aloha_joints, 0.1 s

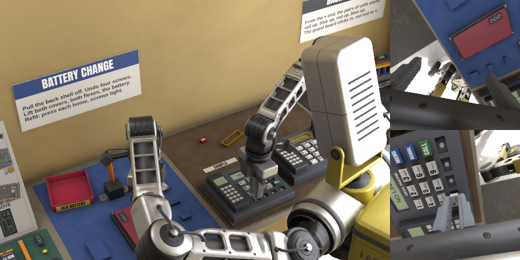R joints 120 19 -107 119 -67 72 23, 310 -27 59, 0 0 -100, -94 35 0, 13. L joints 132 56 -110 100 -65 101 -111, 410 280 186, 0 0 -100, 45 -89 0, 110. Torso joints 221. Base. Camera -405 1052 1235, 52 -61 -60, -77 -64 -1
[2.301, 0.973, -1.917, 1.746, -1.133, 1.765, -1.929, 1.00, 2.096, 0.335, -1.871, 2.084, -1.177, 1.250, 0.395, 0.12, 0.221, 0.000, 0.000, 0.000]

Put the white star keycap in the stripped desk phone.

[2.301, 0.973, -1.917, 1.745, -1.133, 1.765, -1.930, 1.00, 2.091, 0.335, -1.877, 2.085, -1.186, 1.245, 0.395, 0.00, 0.221, 0.000, 0.000, 0.000]
